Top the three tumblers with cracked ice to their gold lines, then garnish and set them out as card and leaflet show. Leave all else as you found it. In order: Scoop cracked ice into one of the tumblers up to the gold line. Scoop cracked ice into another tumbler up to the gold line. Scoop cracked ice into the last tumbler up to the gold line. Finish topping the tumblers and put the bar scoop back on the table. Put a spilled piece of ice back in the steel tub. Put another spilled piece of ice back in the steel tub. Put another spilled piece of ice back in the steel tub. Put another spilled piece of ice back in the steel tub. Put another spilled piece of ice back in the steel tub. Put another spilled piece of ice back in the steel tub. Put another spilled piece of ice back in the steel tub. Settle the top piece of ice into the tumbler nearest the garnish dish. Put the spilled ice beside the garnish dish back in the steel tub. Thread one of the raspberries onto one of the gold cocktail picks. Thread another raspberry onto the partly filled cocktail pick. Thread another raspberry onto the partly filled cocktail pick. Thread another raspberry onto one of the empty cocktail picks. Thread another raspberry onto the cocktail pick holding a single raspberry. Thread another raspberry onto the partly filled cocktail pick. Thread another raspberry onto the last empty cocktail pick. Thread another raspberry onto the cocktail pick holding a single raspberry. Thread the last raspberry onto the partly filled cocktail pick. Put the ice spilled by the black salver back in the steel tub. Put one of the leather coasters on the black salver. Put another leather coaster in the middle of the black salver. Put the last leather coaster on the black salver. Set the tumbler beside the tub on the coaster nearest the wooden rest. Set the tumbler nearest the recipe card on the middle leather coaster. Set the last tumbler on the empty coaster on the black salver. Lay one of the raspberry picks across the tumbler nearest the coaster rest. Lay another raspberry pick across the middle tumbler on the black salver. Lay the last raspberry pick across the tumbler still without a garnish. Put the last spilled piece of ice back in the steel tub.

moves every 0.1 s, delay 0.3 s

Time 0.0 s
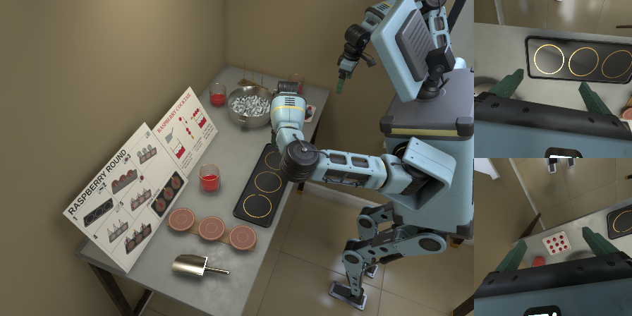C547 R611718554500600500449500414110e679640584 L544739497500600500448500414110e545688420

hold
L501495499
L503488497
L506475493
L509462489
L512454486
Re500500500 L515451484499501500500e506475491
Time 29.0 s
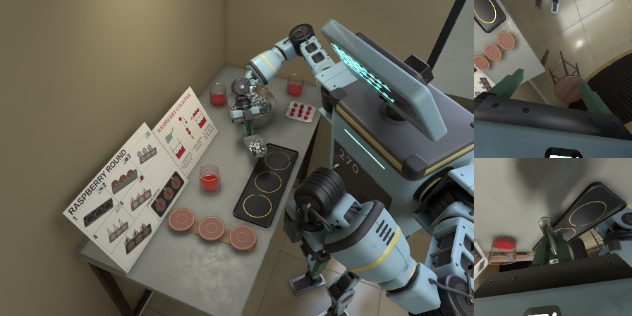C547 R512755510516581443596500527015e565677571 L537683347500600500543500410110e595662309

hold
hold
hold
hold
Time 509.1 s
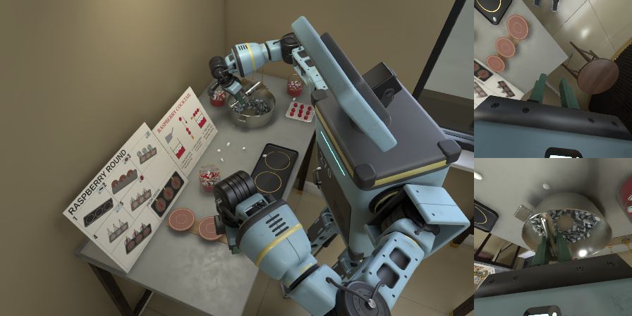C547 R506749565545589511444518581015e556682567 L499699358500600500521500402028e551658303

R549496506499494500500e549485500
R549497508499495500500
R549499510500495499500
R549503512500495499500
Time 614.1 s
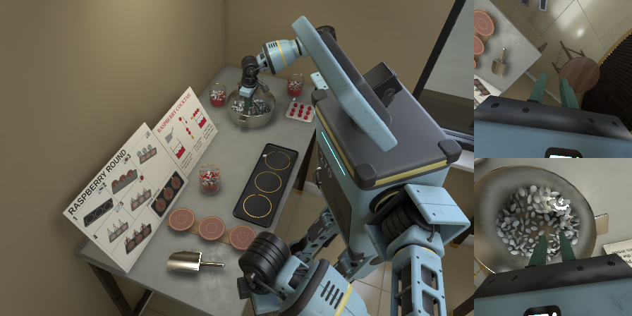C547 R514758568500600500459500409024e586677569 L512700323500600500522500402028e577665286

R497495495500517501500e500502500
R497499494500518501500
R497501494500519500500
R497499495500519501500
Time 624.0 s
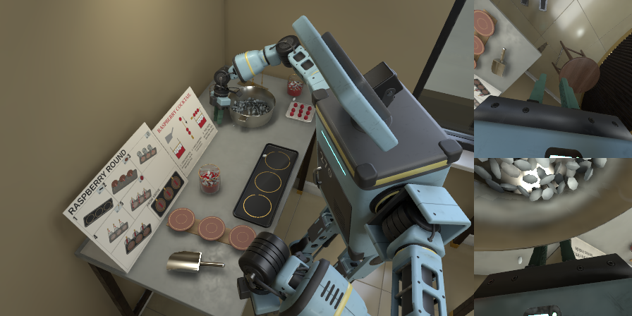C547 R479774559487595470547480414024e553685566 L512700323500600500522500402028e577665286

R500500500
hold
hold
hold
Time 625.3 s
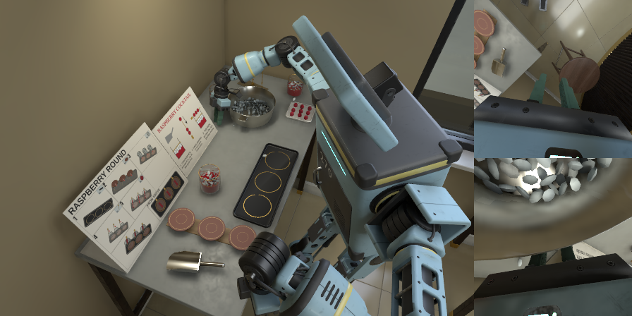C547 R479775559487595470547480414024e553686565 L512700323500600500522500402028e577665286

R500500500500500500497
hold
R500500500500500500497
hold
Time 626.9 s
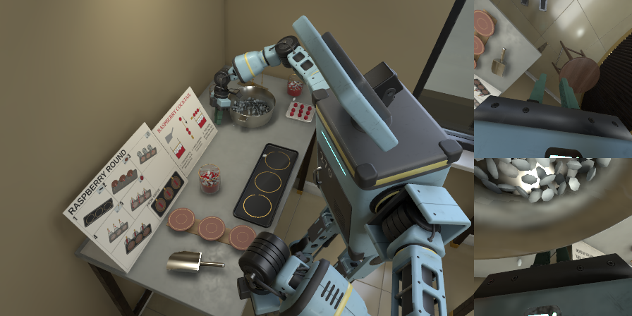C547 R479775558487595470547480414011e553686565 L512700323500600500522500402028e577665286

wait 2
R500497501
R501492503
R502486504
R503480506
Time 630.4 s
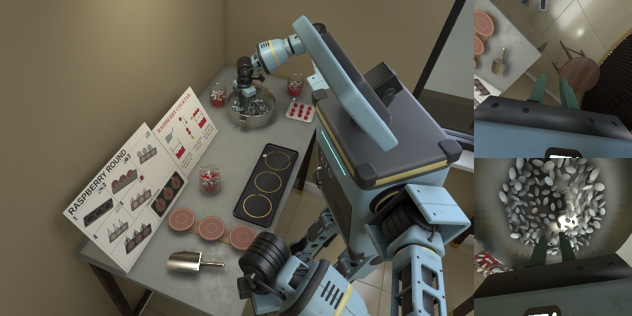C547 R509764573500600500559500419024e578674569 L512700323500600500522500402028e577665286

R499482500
R497471497501499499500
R493465493502498496497e499501500
R483469487505497492500
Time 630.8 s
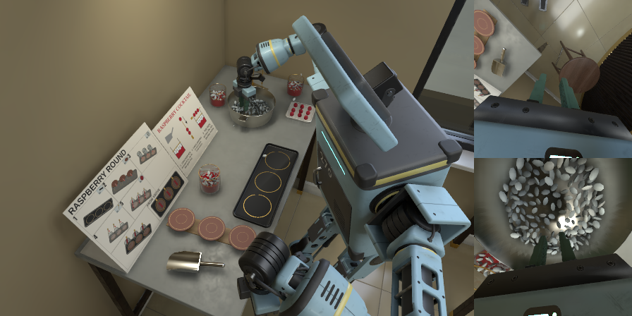C547 R509762573500600500559500419024e578674569 L512700323500600500522500402028e577665286

R474478481507495489500
R471492475510494487500
R474504470512493486500
R485515468512493487500
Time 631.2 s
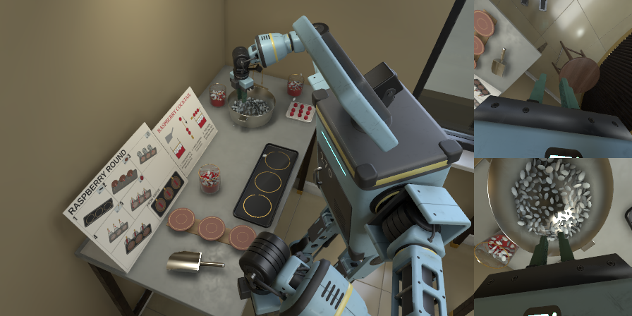C547 R507750571504600503561500420021e576674569 L512700323500600500522500402028e577665286

R496522469511494489500
R503520476509495492500
R505513484506496495500
R503506492
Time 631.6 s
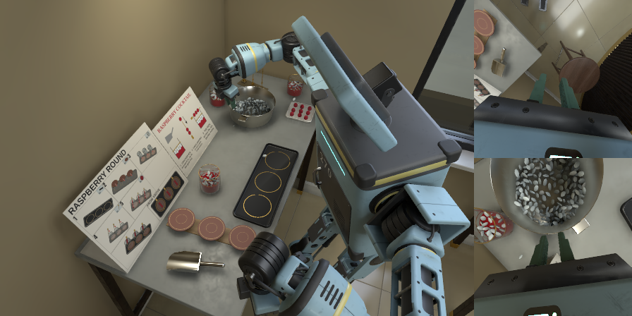C547 R495750557524595521568499427021e554682566 L512700323500600500522500402028e577665286

hold
R500501500500500500500
hold
R500501500
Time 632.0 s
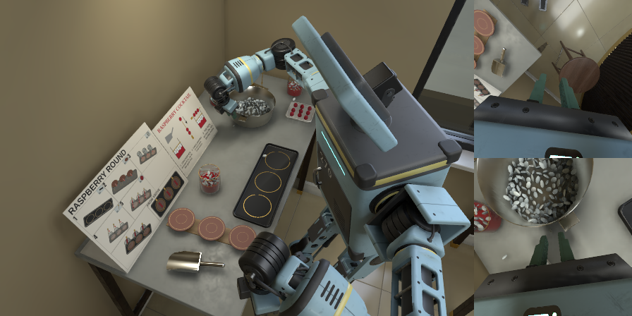C547 R496756549530590531572500431021e547687563 L512700323500600500522500402028e577665286

R498504501
R496509502
R497513502
R498515503
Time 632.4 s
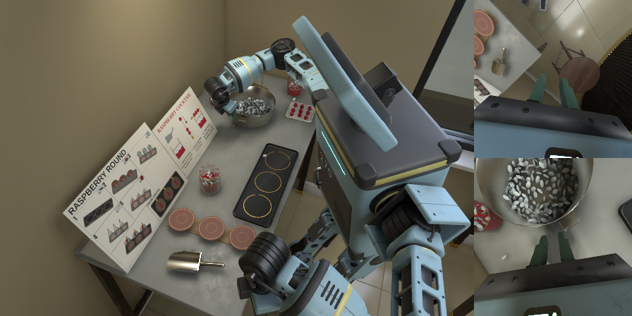C547 R496756549530590532572500431021e547687563 L512700323500600500522500402028e577665286

R500515505
R502514505
R503513505
R503514505
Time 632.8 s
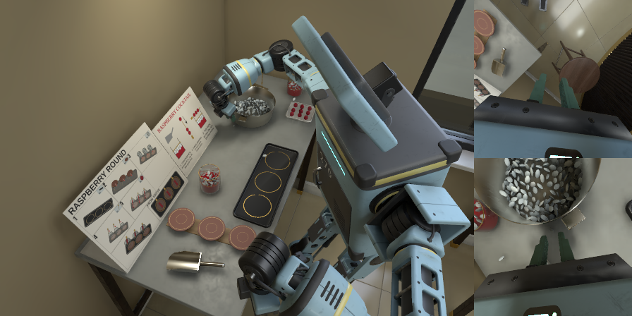C547 R495760550530590531572500431021e545689562 L512700323500600500522500402028e577665286

R503514505
R503513505
R503510504
R502507503
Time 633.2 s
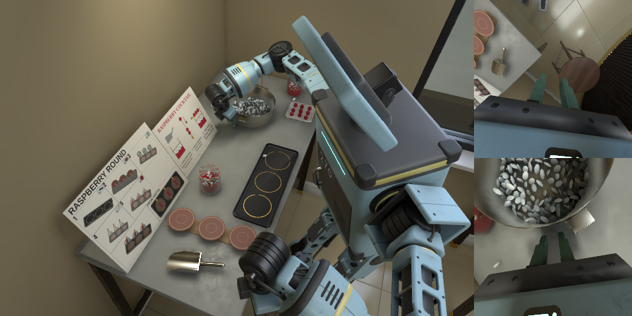C547 R496768553530590532572500431021e546690562 L512700323500600500522500402028e577665286

hold
R500501500
hold
hold
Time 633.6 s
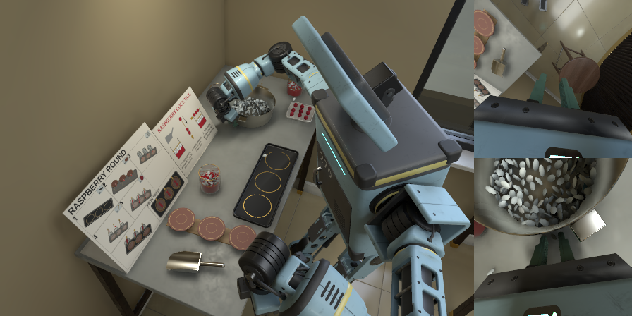C547 R497772554530590531572500431021e546690562 L512700323500600500522500402028e577665286

R500501500
R500502501
R500503501
R501504501
R501504501
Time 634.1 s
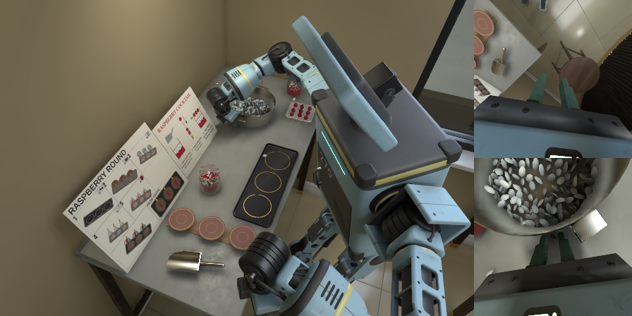C547 R497773555530590531572500431021e546691562 L512700323500600500522500402028e577665286

R501504501
R500504501
R500504501
R500504500
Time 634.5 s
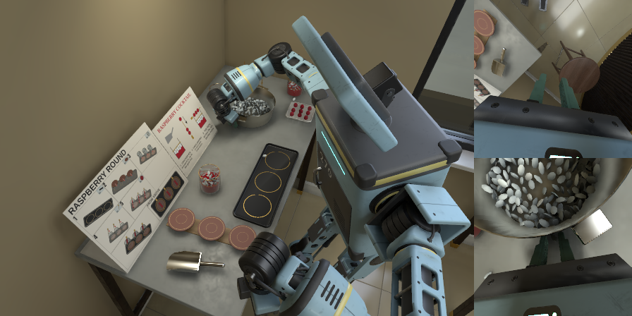C547 R498774555530590531572500431021e546691562 L512700323500600500522500402028e577665286

R500504500
R500500500
hold
hold
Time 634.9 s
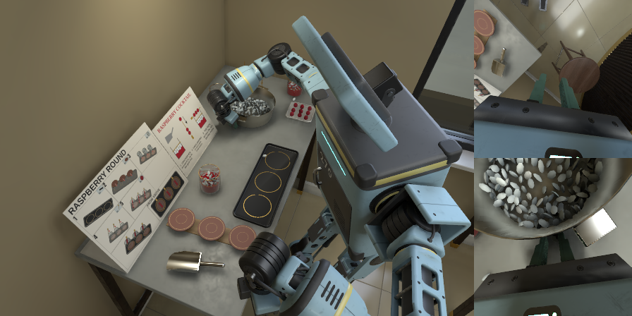C547 R498775555530590532572500431021e545691562 L512700323500600500522500402028e577665286

hold
hold
hold
hold
hold
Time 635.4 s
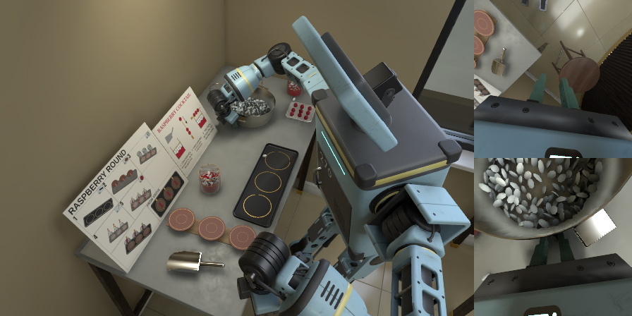C547 R498775555530590532572500431021e545691562 L512700323500600500522500402028e577665286

hold
R500500500500500500497
hold
R500500500500500500497
hold
R500500500500500500497
hold
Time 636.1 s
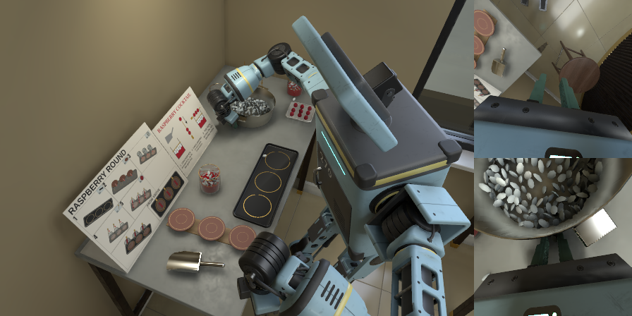C547 R498775555530590532572500431016e545691562 L512700323500600500522500402028e577665286

R500500500500500500497
hold
R500500500500500500497
hold
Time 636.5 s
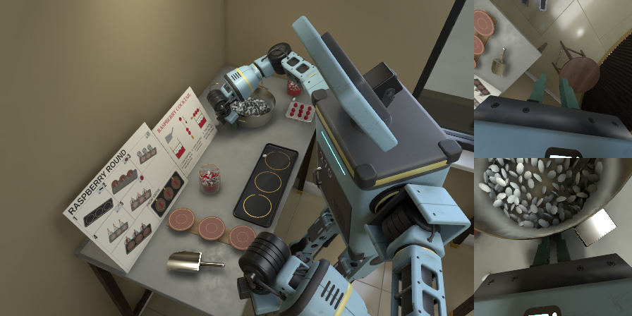C547 R498775555530590532572500431013e545691562 L512700323500600500522500402028e577665286

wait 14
R499497499
R499494498
R499490497
R498488496
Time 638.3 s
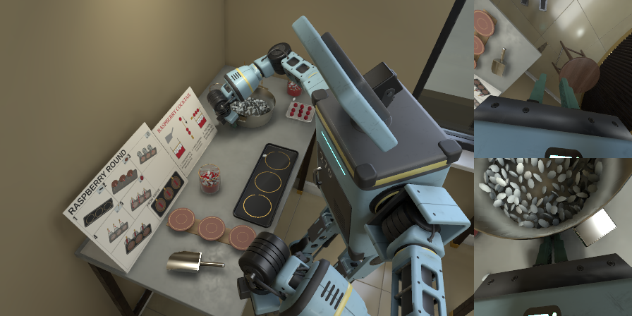C547 R498775555530590532572500431007e545691562 L512700323500600500522500402028e577665286

R497486496
R497486496
R497485495
R497485494
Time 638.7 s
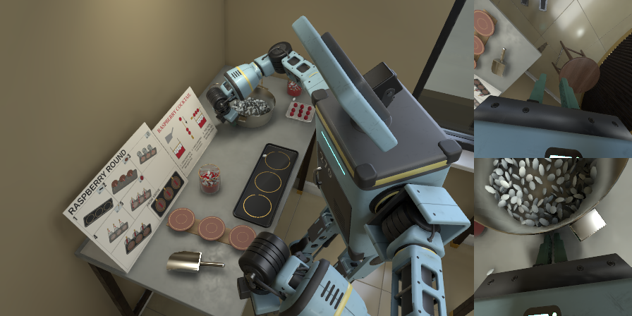C547 R497772554530590532572500431006e546690562 L512700323500600500522500402028e577665286

R498487495
R498491496
hold
hold
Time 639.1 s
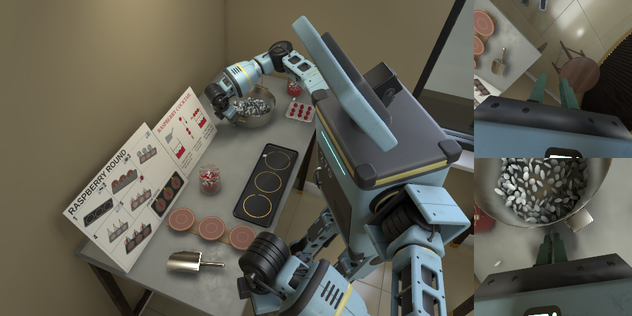C547 R496766552530590532572500431006e546689563 L512700323500600500522500402028e577665286

R500500500
hold
R500500500500500500505
R500501501499500501500
R500501501498501502506
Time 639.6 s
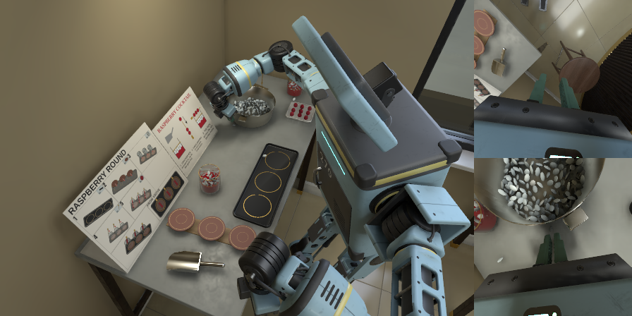C547 R495762551530590531572500431006e546689562 L512700323500600500522500402028e577665286

R501501502497501503500
R501502502496501504504
R502502503495501504500
R501502503495501504500
